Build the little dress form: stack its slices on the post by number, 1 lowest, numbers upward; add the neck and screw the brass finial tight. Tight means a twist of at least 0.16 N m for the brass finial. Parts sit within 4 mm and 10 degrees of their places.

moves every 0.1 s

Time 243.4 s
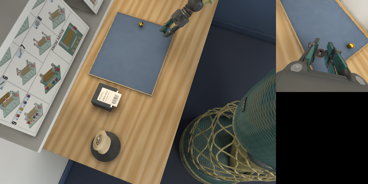C571 R541822452437571467453500588026e682727493

R480473460500494500500
R477478455500493500500
R476480454500493500500e470509503
R477481453500493500500e469510503
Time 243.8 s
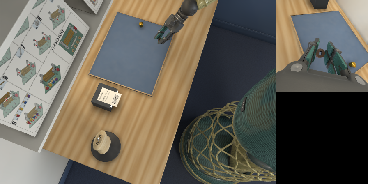C571 R531812433441571461444500583026e673729494

R477481452500493500500e465510502
R476480453500494500500
R477481453500494500500
R477481454500493500500
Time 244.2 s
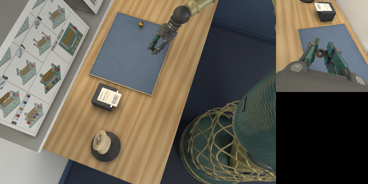C571 R521804413445571455437500577026e657732495

R477480454499493500500
R477480454499493500500e457506496
R477480453500494501500e455505494
R477481454500494501500e454505492
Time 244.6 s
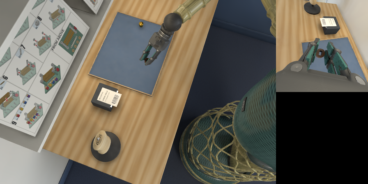C571 R511796393450571450429500571026e638734493

R477481454500493500500
R477480454500493500500
R477480453500494500500
R477480453500494500500e451499484
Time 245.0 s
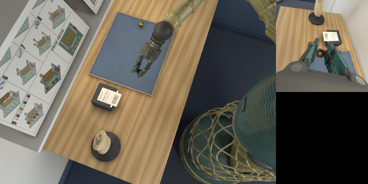C571 R501788373455571445423500563026e616734488

R477481454500493500500e452502481
R477480453500493501500
R477480454500494501500
R477480453499494500500
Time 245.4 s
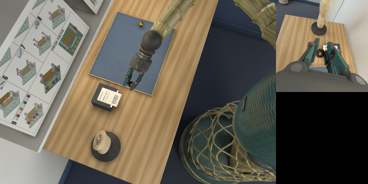C571 R491779354461571441417500555026e595733479

R477481454500494500500e455497473
R477481454500493500500
R478481454500493500500
R478480454500494501500
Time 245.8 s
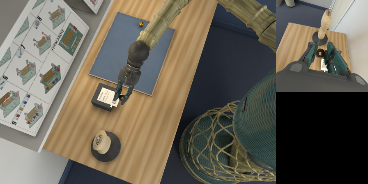C571 R481771334468571437411501546026e576730466

R477480454500494501500e460495465
R477481454499494501500e463497465
R477481454499494500500e464494463
R477483454500495500500e465495460
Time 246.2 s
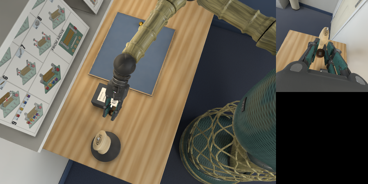C571 R471763314474571434407501538026e559728451

R477486452500496501500
R477492453500498501500
R478496456
R482500465
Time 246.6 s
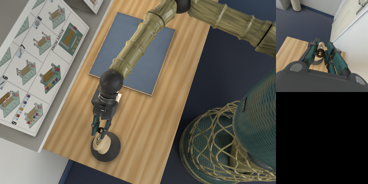C571 R461760294476571434406500535026e546725433

R488504476
R494505488
R498505497
R499503500
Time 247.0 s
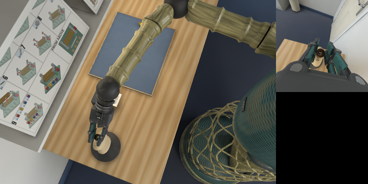C571 R459762290475571434406500535026e542726426

hold
hold
hold
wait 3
R501501501
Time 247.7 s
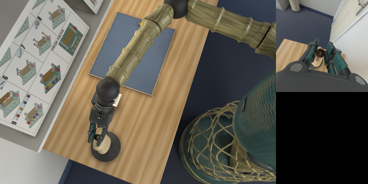C571 R459762290475571434406500535026e542726426

hold
hold
hold
hold
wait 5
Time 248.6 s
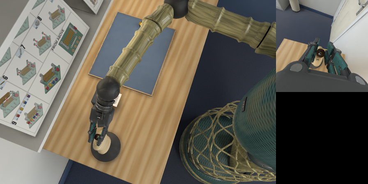C571 R459762290475571434406500535026e542726427

R498503498500499500500
R497506497
R498509497500499500500
R499510499
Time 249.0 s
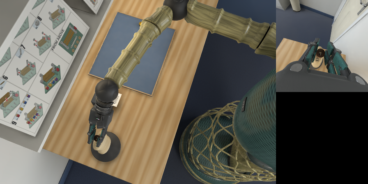C571 R458765289476571433406500534026e542728425

R500509500
R500508500
R500509500
R500512499
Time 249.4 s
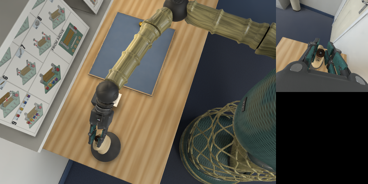C571 R458769289476571433406500534026e542730425

R500508500
R500505500
hold
hold
R500501499500500500515
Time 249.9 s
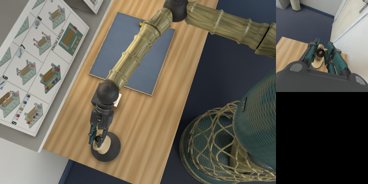C571 R458771289476570433406500534026e542731425

hold
hold
hold
R503496506
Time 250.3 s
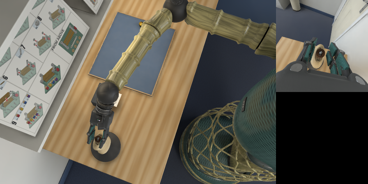C571 R458771289476570433406500534041e542731425

R506492516
R510488528e512498522
R513486537e517497529
R515488542501498499500e521497533
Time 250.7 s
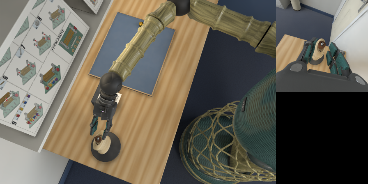C571 R462767300476570433406500534041e548730435

R517493546503497499500e523496534
R518502548504495498500e523501531
R518510550505492498500
R518516550506490498500
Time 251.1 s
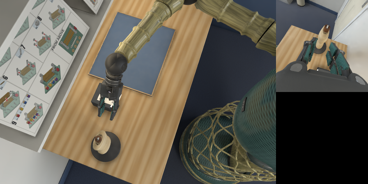C571 R469767320481574435404500527041e558730449

R517520550507490498500
R517521550508490498500
R516521550508490498500
R515520551508490498500e521505519
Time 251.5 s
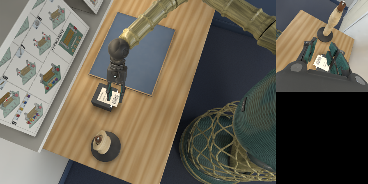C571 R477775342492581441401499513041e568731459

R514520552508490498500e521505518
R513520552507491499500
R512521552508491499500
R512521552508490500500
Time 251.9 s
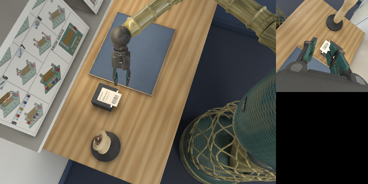C571 R483784364500586450400500500041e577732467

R511520551508490500500
R511520552508490500500
R511519552508490500500e519501513
R511519551507491500500e520502513
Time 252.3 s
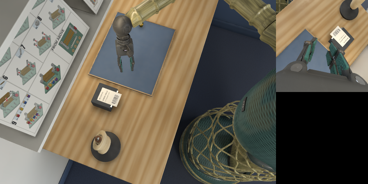C571 R487792387506591459401500485041e586732473

R511520551507491501500e519500512
R511519552508490501500e520498512
R512519552508490502500e519499511
R511519551508491502500e521502511
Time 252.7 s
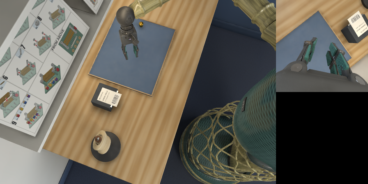C571 R492801409509595470404500471041e595732479

R511519551507491502500
R511519552507491502500
R511519551507491502500
R511519551507491503500
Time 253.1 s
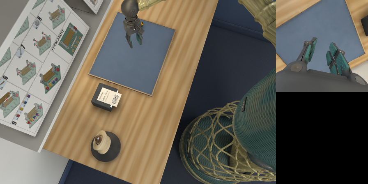C571 R497809432509598480409500458041e603732483

R511519551507491503500
R511518551507490503500e521504508
R510518551507490504500
R510519551507491504500
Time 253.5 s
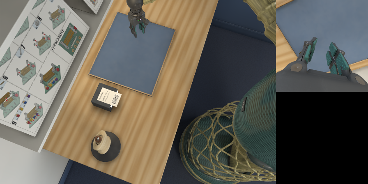C571 R502817454506599490416500445041e612733487

R511518549506491504500
R509515541505493504500
R507511531504495503500
R504507521503496502500
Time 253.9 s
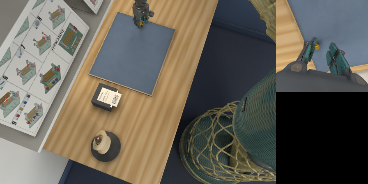C571 R506824472502600497423500437041e619733489

R502504513502497501500
R502503507502498501500
R501502505e505503501
R501501503
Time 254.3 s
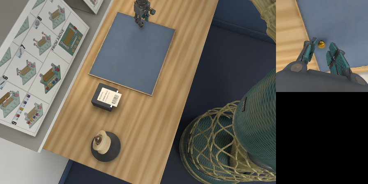C571 R507826477500600500425500434041e621734489

R501500502
hold
hold
hold
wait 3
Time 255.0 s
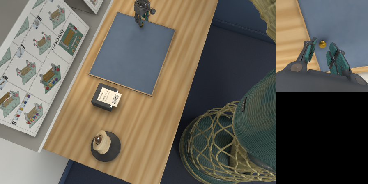C571 R507826477500600500425500434041e621734489

R500499498
hold
hold
hold
R498507500
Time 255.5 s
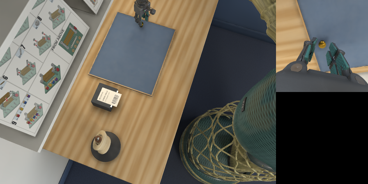C571 R507826477500600500425500434041e621734489

R497515500
R497519499
R499518499
R500513500
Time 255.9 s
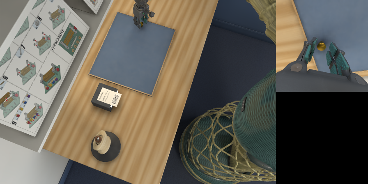C571 R506834477501600500425500434041e619737488

R501507500
R500503499
R500502499
hold
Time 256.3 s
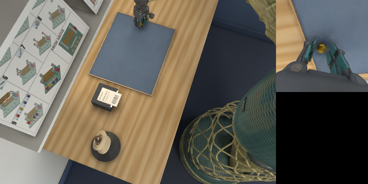C571 R506836477501600500425500434041e618737488

hold
hold
R500500499500499500477
hold
hold
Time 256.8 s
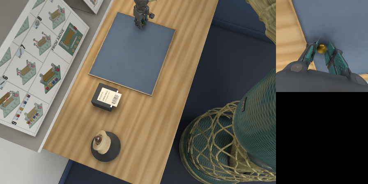C571 R506836477500600500425500433025e618737488

hold
hold
hold
R500492499500500500490
R500481498
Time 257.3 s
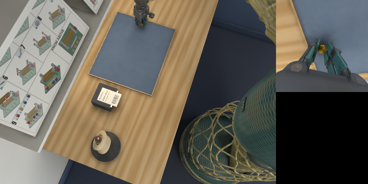C571 R506834477500600500425500433025e618737488

R498469491500499500500e504492502
R495462480500496500500
R492465467500493500500
R488473456500491500500
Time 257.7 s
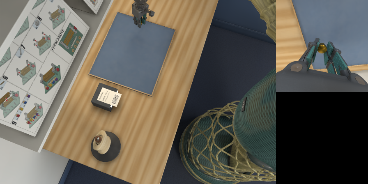C571 R503820467500600500430500428025e619733489

R487479450500490500500
R487481448500489499500e479497493
R487481448500489500500e475498491
R487482448500489500500e474496490
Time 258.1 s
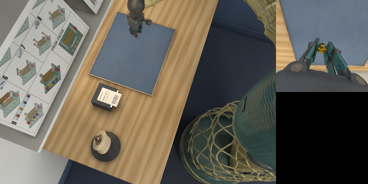C571 R498812445500600500443500418025e610731486

R487481449500490500500e473495489
R487481448500490500500e473497488
R487481448500489500500
R487482449500489499500
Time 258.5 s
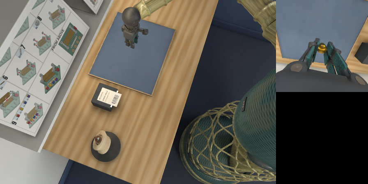C571 R492804423500600501457501410024e598728481

R486481449499489500500
R487481449499489500500e469495482
R488481449500490500500e468496480
R487482449500490500500e469497479
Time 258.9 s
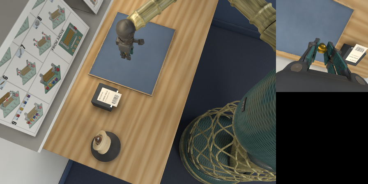C571 R486796401500600500471500404024e584726473

R486480448500489500500
R487482448500489500500
R488482448500489500500
R487481449499490500500e468493472
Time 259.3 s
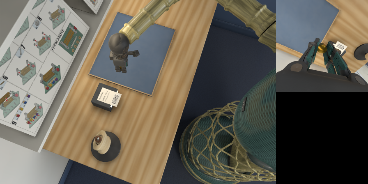C571 R481788379500600500487500401024e570722462

R487481449499490500500e469495472
R487481449500489500500e470494469
R487480449500489501500e470491467
R488484449500489501500
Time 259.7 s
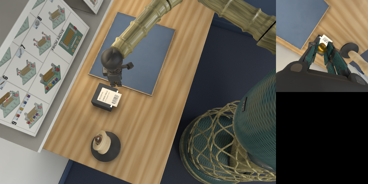C571 R475780357500600500503500400024e557719448

R488482449500489501500
R487482449500490500500
R487480449500490500500e474492459
R487480449500489500500e477494460
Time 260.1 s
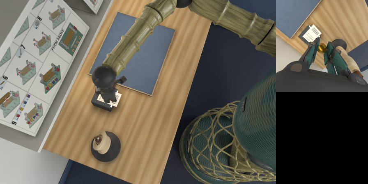C571 R469773335501600500519500402024e545715432

R488482449500489500500e478493458
R487481449500490501500e479490456
R488483449500490501500
R487481449499489501500
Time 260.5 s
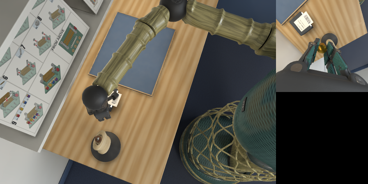C571 R464765313500600500535500406024e536711412

R487484450499490501500
R485488451500492501500
R483494453500495501500
R482499456
